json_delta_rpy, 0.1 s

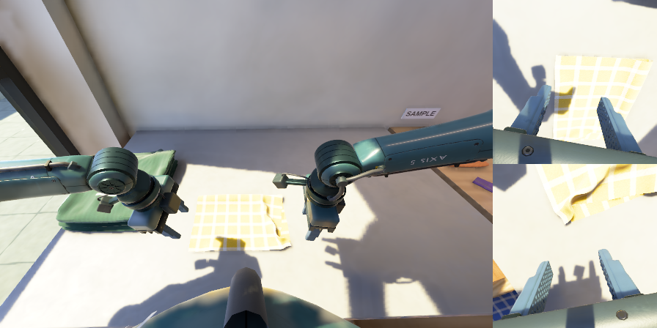R 362 -152 926, 8 -2 -100, 99 -10 8, 56. L 366 164 926, 15 -23 -96, 98 -9 18, 56. Base. Head 0 41. Camera 113 0 1337, 75 0 -66, 0 -100 0

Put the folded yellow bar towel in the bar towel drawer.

{"right": {"position": {"x": 1.4, "y": 6.3, "z": -0.9}, "rotation": {"roll": 0.2, "pitch": 0.5, "yaw": -3.6}, "grip": 0.52}, "left": {"position": {"x": 8.3, "y": -3.3, "z": -0.2}, "rotation": {"roll": 0.6, "pitch": 0.9, "yaw": -3.4}, "grip": 0.52}}
